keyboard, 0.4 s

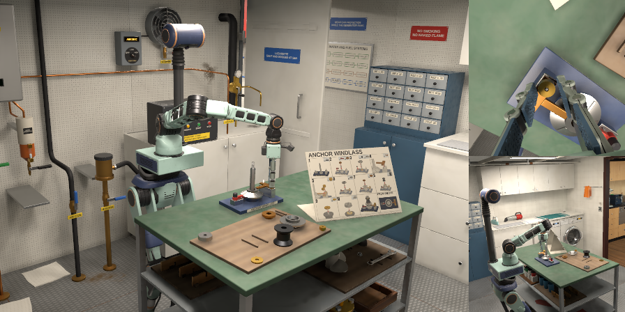R 189 684 1971, 1 100 -2, 0 -2 -100, 35. Base. Camera 1640, 1 28 96, 100 -3 0

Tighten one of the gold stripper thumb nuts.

> r1 s1 q45 j1
